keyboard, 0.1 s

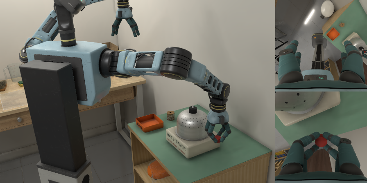R 297 690 1067, 1 100 0, 99 -1 11, 6, tips 19 -11 130, 19 12 130, -19 13 130, -19 -13 130. L -86 318 1545, 0 100 0, 91 0 -42, 112, tips 19 66 131, 19 -66 131, -19 -66 131, -19 66 131. Base. Camera 813, -3 39 92, 100 6 0

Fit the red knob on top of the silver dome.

R> a4 r16 w7 k1 q4 x6
